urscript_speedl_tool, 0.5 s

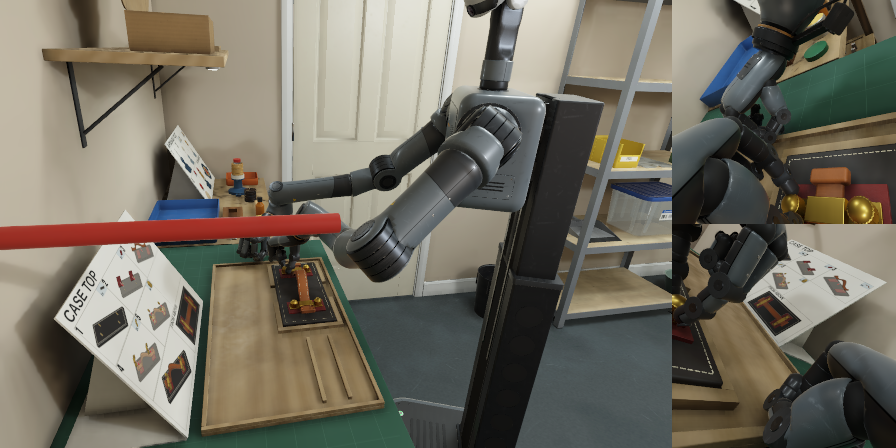R -229 610 1120, -21 91 -37, -45 -42 -79, 0, tips 35 62 81, 22 20 98, 6 44 75, -13 40 67. L -120 575 1050, -4 100 3, 76 5 -65, 4, tips 15 -31 123, 25 -60 125, 6 -45 64, -13 -42 57. Base. Camera 1440, 2 38 92, 100 -5 0

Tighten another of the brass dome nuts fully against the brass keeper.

speedl(in_tool([0.000, 0.000, 0.000, 0.00, 0.00, 0.00]), a=5) # right
rq_move(251) # right
set_thumb([0.000, 0.000, 0.000]) # right
set_index([0.000, 0.002, 0.000]) # right
set_middle([0.000, 0.000, 0.000]) # right
set_ring([0.000, 0.000, 0.000]) # right
speedl(in_tool([-0.003, 0.000, 0.000, -0.01, 0.01, 0.16]), a=5) # left
rq_move(255) # left
set_thumb([0.006, -0.029, -0.014]) # left
set_index([-0.002, 0.028, -0.018]) # left
set_middle([0.000, 0.000, 0.000]) # left
set_ring([0.000, 0.000, 0.000]) # left
set_base([0.000, 0.000, 0.000])
